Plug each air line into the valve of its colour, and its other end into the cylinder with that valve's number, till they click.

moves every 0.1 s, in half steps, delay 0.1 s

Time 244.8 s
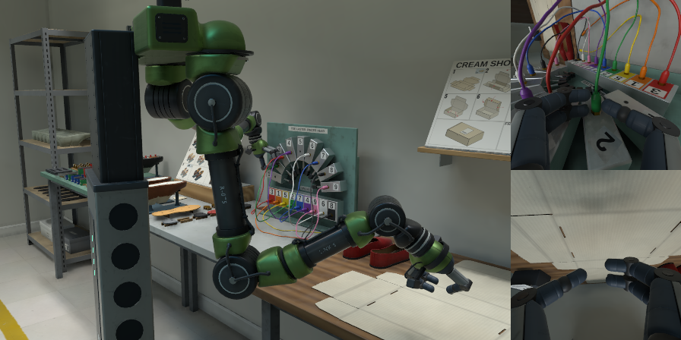C509 R607606493542581540431500572023t500480630i512520630m488520630e494596498 L526578748558566452465573559018t500518629i512483630m488483630e471536683

L475472513t500501500i500499500m500499500
L453458517
L431452513504502499500
L401460502507506500500
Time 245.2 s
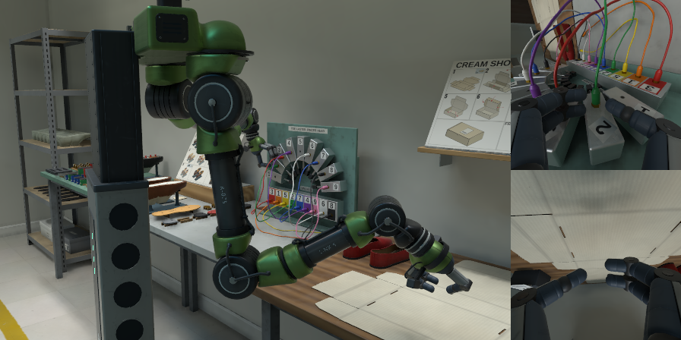C509 R607606493542581540431500572023t500480630i512520630m488520630e494596498 L522574750558566452465573559023t500521629i512481630m488481630e469534685

L381480489507510500500
L382514479507512500500
L396544476507512500500
L424558481506510501500
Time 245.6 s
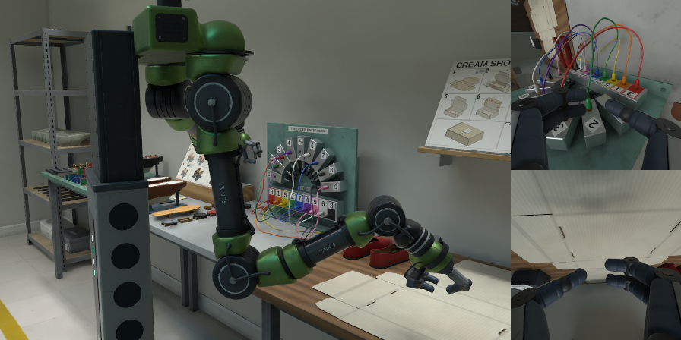C509 R607606493542581540431500572023t500480630i512520630m488520630e494596498 L504572750556568453468570563023t500521629i512481630m488481630e461541684

L449556487
L473538493503504500500
hold
hold
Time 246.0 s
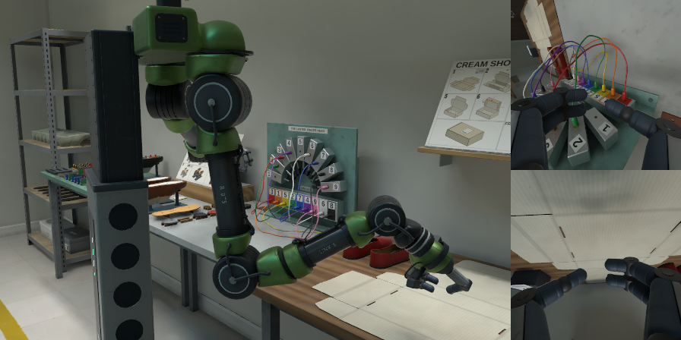C509 R607606493542581540431500572023t500480630i512520630m488520630e494596498 L496581748554569452470569566023t500521629i512481630m488481630e456549681

hold
hold
B498504497
B494516489
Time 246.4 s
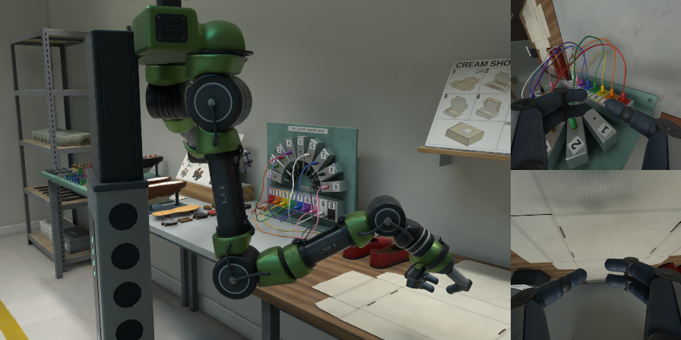C509 R607606493542581540431500572023t500480630i512520630m488520630e494596498 L496581748553570452470569566023t500521629i512481630m488481630e456550680

B488531478
B484541470
B484543469
B487535475
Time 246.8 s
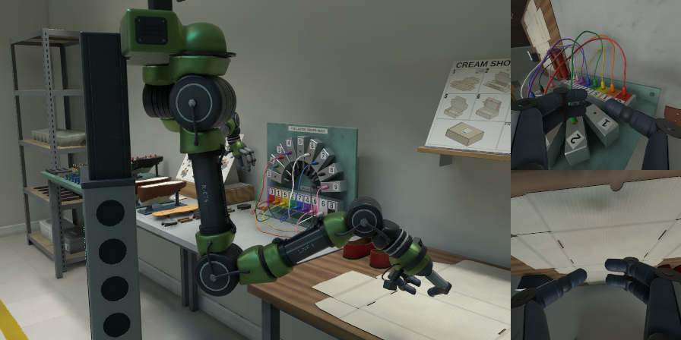C509 R591605492545581537436500577023t500480630i512520630m488520630e479596506 L500581755550570448475569568023t500521629i512481630m488481630e455550691

B492520486
hold
hold
hold
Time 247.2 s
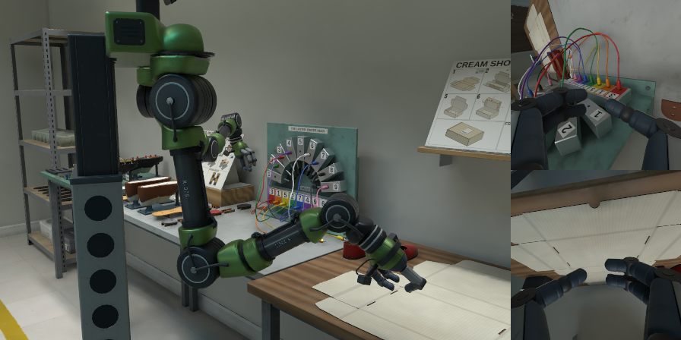C509 R586606492546581536438500579023t500480630i512520630m488520630e475596509 L502581758548570447477569569023t500521629i512481630m488481630e455551694

hold
hold
hold
hold
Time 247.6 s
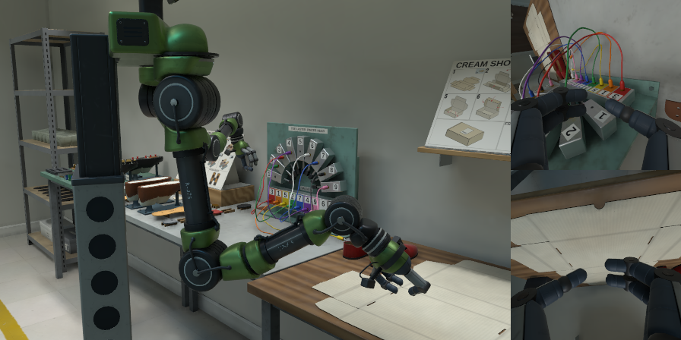C509 R586606492546581536438500579023t500480630i512520630m488520630e474596509 L502581757548570447477569569023t500521629i512481630m488481630e455550694

hold
hold
hold
hold
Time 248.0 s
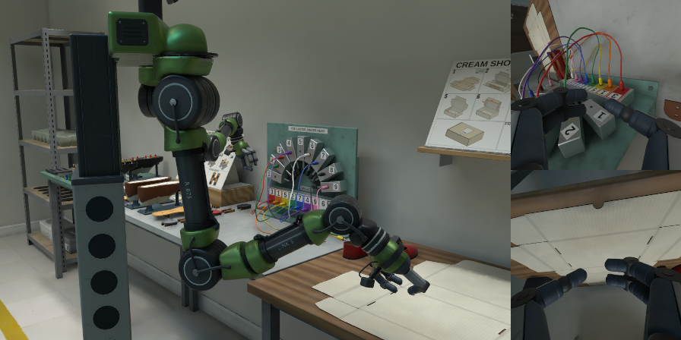C509 R586606492546581536438500579023t500480630i512520630m488520630e474596509 L502581757548570447477569569023t500521629i512481630m488481630e455550694

hold
hold
L494492485506500495500
L485484469513502491500
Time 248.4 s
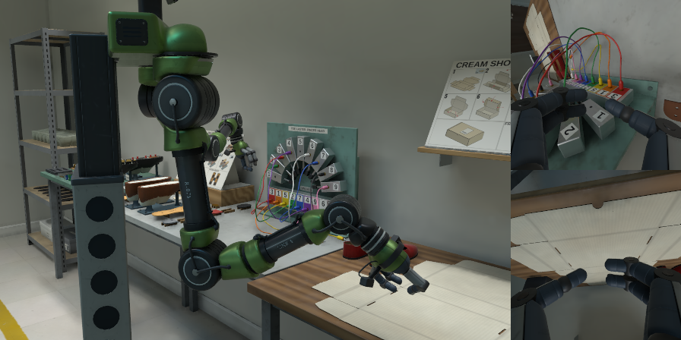C509 R586606493546581536438500579023t500480630i512520630m488520630e474596509 L502581758548570447477569569023t500521629i512481630m488481630e455550694

L475476449523504484500
L465466431528506477500
L458460414534506475500
L455456399537508473500
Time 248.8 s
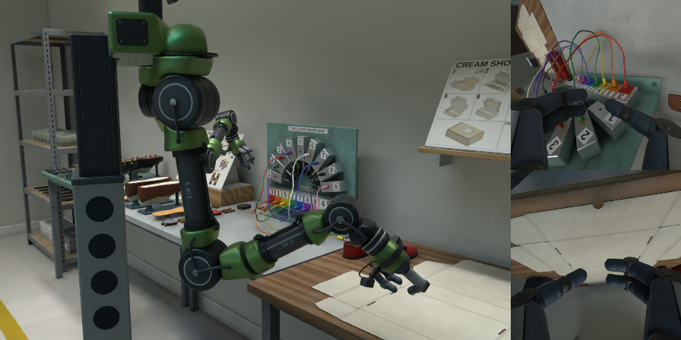C509 R586606492546581536438500579023t500480630i512520630m488520630e474596509 L498578751554571455484561577023t500521629i512481630m488481630e452561688

L457456386539510475500
L463460374537512476500
L475472363535512480500
L489486358531512485500
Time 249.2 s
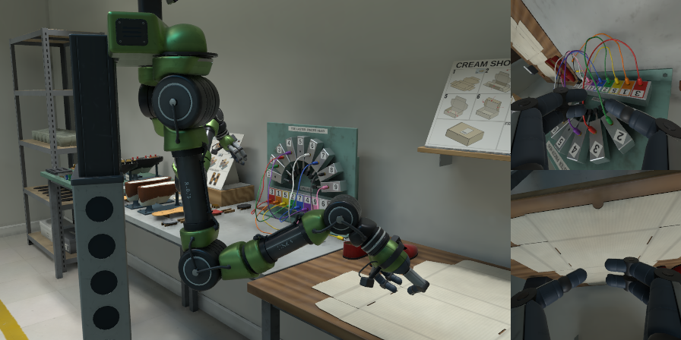C509 R586606492546581536438500579023t500480630i512520630m488520630e474596509 L492571733561572468495545589023t500521629i512481630m488481630e445576673

L508504357527514490500
L523520360523514494500
L538534364519514499500
L544542370515514504500
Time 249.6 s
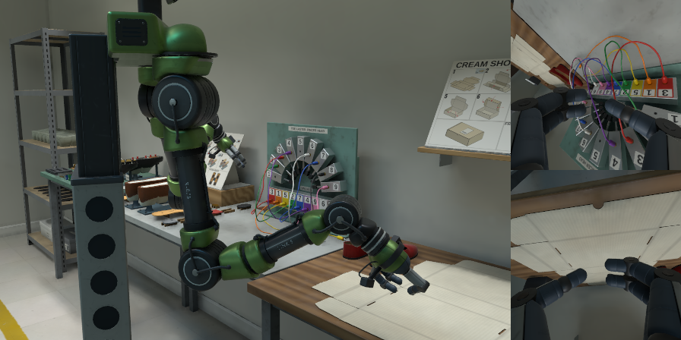C509 R586606492546581536438500579023t500480630i512520630m488520630e474596509 L494572711563573475503530595023t500521629i512481630m488481630e442588654

L553546375510516507500
L558550379510516510500
L562552384507516513500
L566554386507516513500
